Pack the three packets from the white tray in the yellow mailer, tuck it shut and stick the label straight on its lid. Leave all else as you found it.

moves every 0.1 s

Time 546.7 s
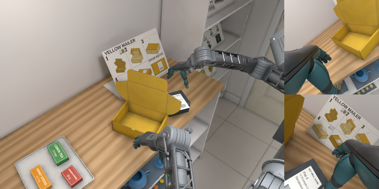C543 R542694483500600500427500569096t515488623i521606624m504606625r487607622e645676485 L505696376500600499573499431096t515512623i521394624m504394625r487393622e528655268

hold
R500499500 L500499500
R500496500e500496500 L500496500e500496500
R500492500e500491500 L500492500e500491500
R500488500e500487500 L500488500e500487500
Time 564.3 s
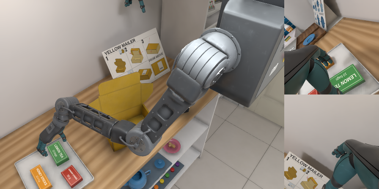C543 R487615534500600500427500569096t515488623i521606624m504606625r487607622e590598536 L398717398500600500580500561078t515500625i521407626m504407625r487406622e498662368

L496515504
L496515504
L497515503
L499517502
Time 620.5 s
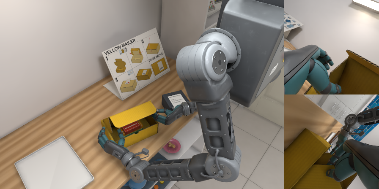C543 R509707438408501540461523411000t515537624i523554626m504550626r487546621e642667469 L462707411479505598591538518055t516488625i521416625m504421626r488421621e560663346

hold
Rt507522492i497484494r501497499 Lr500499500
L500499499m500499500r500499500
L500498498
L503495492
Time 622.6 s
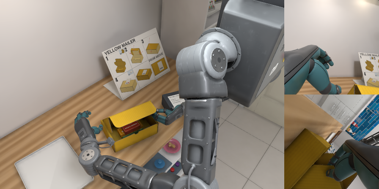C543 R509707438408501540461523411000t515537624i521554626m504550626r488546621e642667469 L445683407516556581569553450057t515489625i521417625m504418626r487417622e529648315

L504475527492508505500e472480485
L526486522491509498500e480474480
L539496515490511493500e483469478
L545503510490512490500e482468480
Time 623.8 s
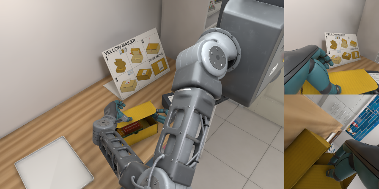C543 R509707438408501540461523411000t515537624i521554626m504550626r488546621e642667469 L479686419553569549548522415056t515489625i521417625m504418626r487417622e510628304

Ri499484493m500495497
hold
Lt499500499
Rt506517494i498488495m501497498
Rt502506499i499496499m501499500r500499500
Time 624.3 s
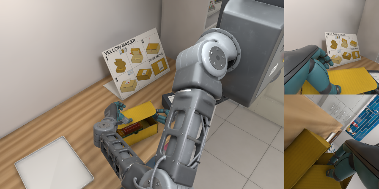C543 R509707438408501540461522411001t515537625i522554626m504550626r488546621e642667469 L479688419553569550549524416056t516489624i521417625m504418626r487417622e510629305

Rt500499500i500501500m500501500r500501500 Lt499500500
Rt500497500i500503500m500503500r500504500
Rt500496499i500505499m499505499r499505500 Lt498500500
Rt501491499i500511499m500514499r500518500
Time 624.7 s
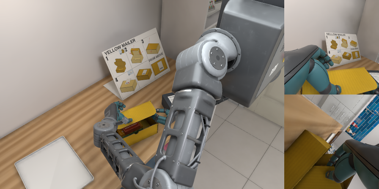C543 R509707438408502539462522410009t515532624i522558626m503555625r487551621e642667469 L479688418553569550549524416056t515489624i521417625m504418626r487417622e510629305

Ri499508500m500512500r500512500
Rt500498500i499504500m501507500r501510500 L500501500t498500501
R500499500r500504501
R501498500
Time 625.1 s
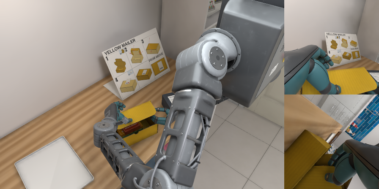C543 R509707438408502539462522410022t515528624i521565626m504564625r487563621e642667469 L479688419553569550549524416056t515488625i521417625m504418626r487417622e510629305

R502498499
R506497494500499500500t500501500
R511495490500498500500
R519493489501498500500 Lt499501499
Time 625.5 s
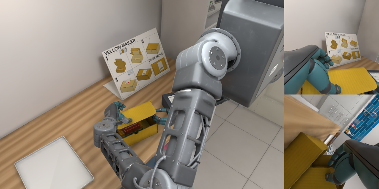C543 R513705435407502537464522409020t515529624i521565626m504564625r487564622e644667469 L479688418553569550549524416056t515488625i521417625m504418626r487417622e510629305

R523490493503498500500
R516488510509494500500
R504486529514491501500 Lt500501500
R495486540516489501500
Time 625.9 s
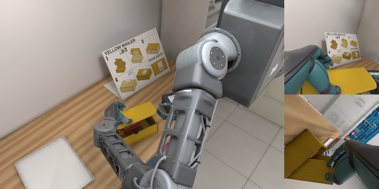C543 R518700441404497528473536411020t515529624i521565626m504564625r487564622e651663474 L479688419553569550549524416057t515490624i521417625m504418626r487417622e510629305

R493488538516489501500
R492490536516489500500 L500500500t500499500
R490491534516489500500
R488492531516489500500
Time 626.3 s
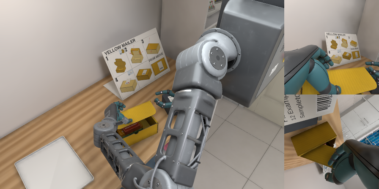C543 R514695456401492510487556418020t515529624i521565626m504564625r487564622e646658497 L479688418553569550549524416057t515489624i521417625m504418626r487417622e510629305

R486493528516489500500e472477551 Lt500499500
R484495525516489500500
R483497524516490500500
R482499521516490500500 Lt500499500
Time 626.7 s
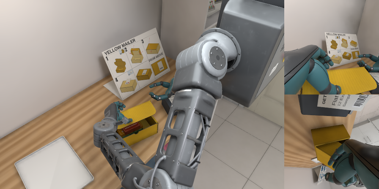C543 R507693464401491495497572431020t515529624i521565626m504564625r487564622e634648516 L479688419553569550549524416057t515489624i521417625m504418626r487417622e510629305

R481501519516489499500
R478502516516489499500
R476503513517490499500
R475505510517490499500e459477514
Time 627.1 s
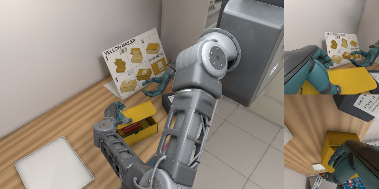C543 R497694471403496476508588454020t515529624i521565626m504564625r487564622e618638527 L479688418553569550549524416056t515488624i521417625m504418626r487417622e510629305

R475506508516489499500e456474512
R473507507516489499500e455476507
R472509502516489498500e456482500
R470510499517490498500e456484495 Lt499500500
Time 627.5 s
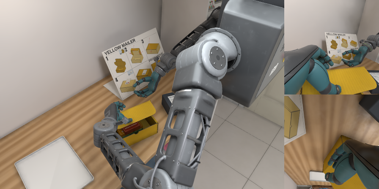C543 R485698472408505461515596478020t515529624i521565626m504564625r487564622e599628530 L479688419553569550549524416056t516488624i521417625m504418626r487417622e510629305

R470512497516490498500e455486490
R469514494516489499500e456488485
R468515492516489498500e455492479
R466517489516490498500e456495473
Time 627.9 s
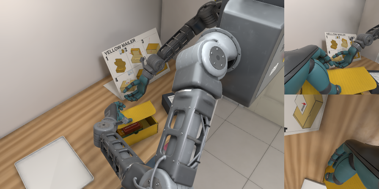C543 R472704469416518449518598504020t515529624i521565626m504564625r487564622e580623523 L479688419553569550549524416056t515488624i521417625m504418626r487417622e510629305

R467518487516490498500
R475519484513491498500
R485520483509494499500 Lt499501500
R497518484505497499500 Lt498501500
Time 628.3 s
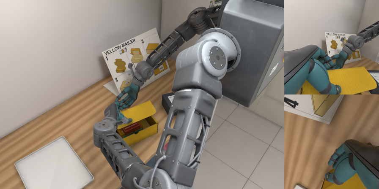C543 R463713462422528444518596523020t515529624i521565626m504564625r487564622e566624511 L479688418553569550549524416056t515488624i521417625m504418626r487417622e510629305

R503514487
R503508493
hold
hold
hold
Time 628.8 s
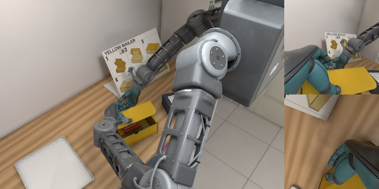C543 R464716459423529444519595524020t515529624i521565626m504564625r487564622e565627508 L479688419553569550549524416056t515489624i521417625m504418626r487417622e510629305

R502502498 L500505499506501504500
R503503496500501500500 L500510498512501507500
R505504495 L501515498515500508500
R503502496 L500518500514500508500t499500500
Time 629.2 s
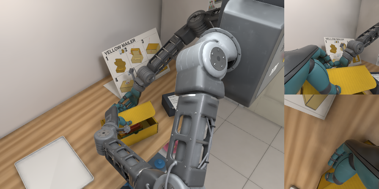C543 R465717458422529445519595523020t515529624i521565626m504564625r487564622e565627507 L479691418548565559545539420056t515489624i521417625m504418626r487417622e521639308

R501501498 L498521504511500506500
R500500499 L496521508507500504500r500501500
L494518512501500501500
L494516513496500498500e485505509
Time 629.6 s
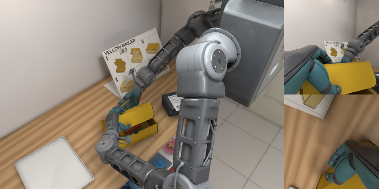C543 R466717457422529445519595524020t515529624i521565626m504564625r487564622e565628507 L477699421544561565543550424057t516489624i521417625m504418626r487417622e525649317

R500500499r500501500 L496517507496500498500e488503506
L500520501e497505506
L503521497501499500500e505508508
Rr500501500 L504519495502499501500t497497500e509509509
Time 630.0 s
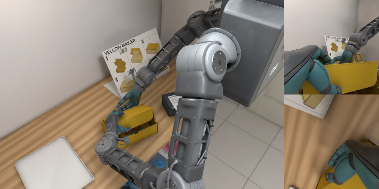C543 R466717457422529445519595524020t515529624i521565626m504564625r488565622e565628507 L476706422545563564544547423059t516492624i521417625m504418626r488415621e523651320

L504513496502500501500
Lt500494500i500502500m500502499r499501500
Rr500501500 Lt502489500i500505500m500503499
Lt503483499i500508500m500505499r499502500
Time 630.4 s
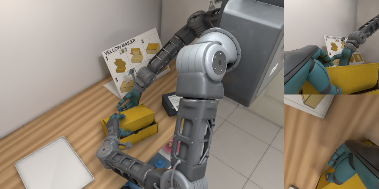C543 R466717457422529444519595524020t515529624i521565626m504564625r488565621e565628507 L477709421544562565543550424059t514492624i521419625m504417625r489413621e525653321

L501502501498500499500t502486499i500506500m500504500
L501503500493500496500t500498500i500499500m500501500r500501500
Rr499501500 L501503499487500492500t499507500i500493500m500499500r500499500
L502503499485500491500t499508500i500492500m499498500r500498500
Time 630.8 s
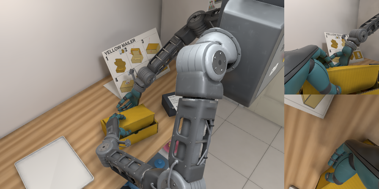C543 R466717457422529444519595524020t515529624i521565626m504564625r488565621e565628507 L477709421547565560545541420059t515492625i521421625m505416625r490411621e522650319

L502503499484500491500m499499500
L502504499484500490500t500498500
L501503500484500490500
L501504501484500490500r498503501
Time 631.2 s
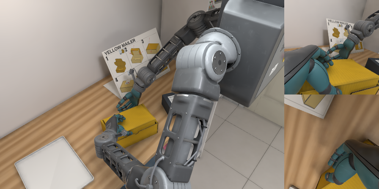C543 R466717457422529445519595524020t515529624i521565626m504564625r488565621e565628507 L478710420555570545549517414066t514497624i521416625m504415625r490408620e510642314

L501505501484500490500t500497500r498504501e463479501
L501506502485500491500r497505501e464481505
R500499500r499501501 L501505501486500492500t500498500
R498494505 L502505500490500494500r497504501
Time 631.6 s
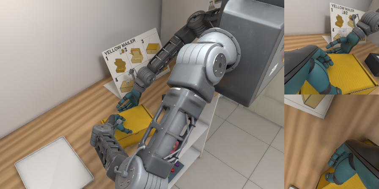C543 R465717457422529445519595524020t515529624i521565626m504564625r487565621e565628507 L477711421563571531549493413063t514494624i521416625m504415625r491410620e496634316

R494488511 L503505497
R490482518r501499500 L504499497
R488479521 L504490497
R487478521 L502480498r496504501
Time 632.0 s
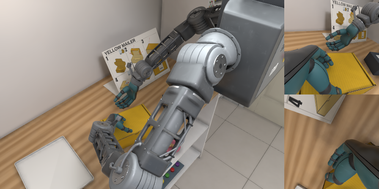C543 R462710464422529445519595523020t515529624i521565626m504564625r487565622e565623510 L478709420565571528549489414063t514493624i521416625m504415625r488412621e493631315

R488480518 L500473500i500498500m500499500r499502500
R492487511 L500473499r501500500
L501476500t501499500i500498500m500499500
L501486500
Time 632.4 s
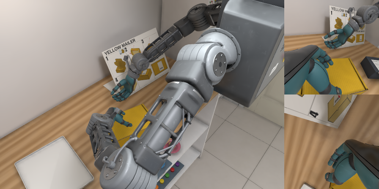C543 R458704469422529444519595524020t515529624i521565626m504564625r488565622e565621512 L478698420565571527549488414064t514493624i521414625m504414625r488414622e489622312

L500495500
hold
L500500500
hold
Rt500496501i500506501m500497498r500499499
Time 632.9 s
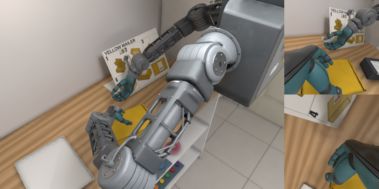C543 R458705469422529444519595523020t515529624i521565626m504564625r488565622e565621512 L478697420566570527549488414064t515493624i521414625m504414625r488413622e489621312

Rt499483503i498519503m501485486r501489493
Rt500469501i496531500m501480468r502475473
Rt500466498i495532497m501487461r502478458
Rt500475496i496521496m501495467r501490460
